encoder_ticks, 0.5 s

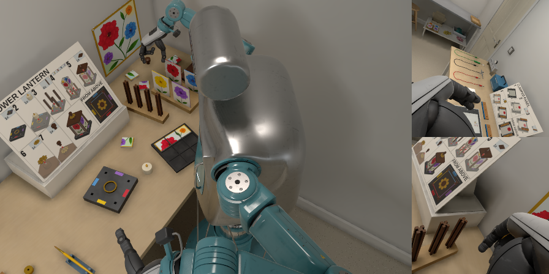R joints -26 43 58 112 77 -84 -13, 291 -526 202, 0 20 -98, 100 -1 -1, 39, tips 15 10 125, 15 84 125, 6 44 74. L joints 88 125 -41 126 114 -60 103, 317 429 575, 69 -64 -33, -55 -76 34, 96, tips 15 12 123, 21 -106 124, 4 -106 125. Torso joints 384. Base. Camera 136 687 1279, -2 -60 -80, -100 6 -2
1751,2539,2705,3319,2926,1088,1904,39,15,10,125,15,84,125,6,44,74,3054,3475,1582,3484,3349,1362,3217,96,15,12,123,21,-106,124,4,-106,125,384,0,0,2048

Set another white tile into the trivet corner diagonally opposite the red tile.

1842,2535,2658,3175,2732,1210,2180,39,15,9,125,15,84,125,6,44,74,3053,3475,1582,3484,3348,1362,3218,96,15,12,123,21,-106,124,4,-106,125,384,0,0,2048
